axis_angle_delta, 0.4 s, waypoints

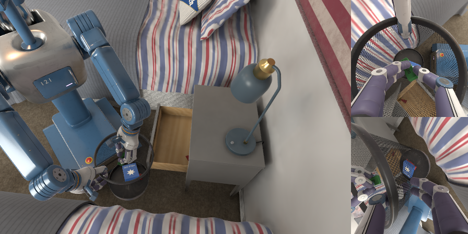R 634 -50 481, -8 45 -89, 16 -88 -45, 1, tips 0 -9 144, 12 9 145, -12 9 145. L 619 46 509, 0 -41 -91, -100 0 0, 10, tips 0 16 146, 12 -6 144, -12 -17 148. Camera 990 -12 1256, -43 37 -83, 63 78 2

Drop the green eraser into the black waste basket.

right position: -0.1 0.0 0.2; rotation: 0.99 0.11 -0.02 1.0; gripper: 0.0; thumb: 0.0 2.1 -1.3; index: 0.0 -1.4 -0.6; middle: 0.0 -1.6 -0.7
left position: 0.0 0.0 -0.1; rotation: 0.14 -0.98 0.11 0.4; gripper: 2.2; thumb: 0.0 0.8 -0.1; index: 0.0 -1.0 0.0; middle: 0.0 -0.9 -0.1
